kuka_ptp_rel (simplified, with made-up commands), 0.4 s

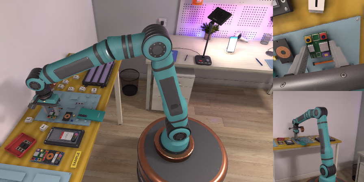R joints -22 12 100 0 67 101, 705 263 29, 0 0 -100, 98 19 0, 45. Camera 63 769 809, 24 -70 -67, -95 -32 0

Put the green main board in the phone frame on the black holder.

PTP_REL {A1 0.01, A2 -0.04, A3 -0.25, A4 -0.03, A5 0.40, A6 0.00}
GRIP(37.5)
